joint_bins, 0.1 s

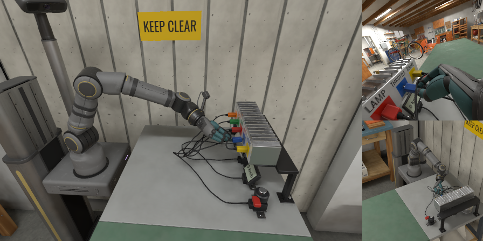R joints 17 19 27 97 91 -50 -6, 634 -69 161, 88 -2 -48, -2 -100 0, 0, tips 13 33 103, 14 47 104, 6 37 56. Torso joints 454. Base. Camera 527 -606 536, -8 86 -50, 100 8 -2

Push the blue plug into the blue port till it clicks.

128 128 128 128 128 128 128 0 128 128 128 128 128 128 128 127 128 128 128 128 128
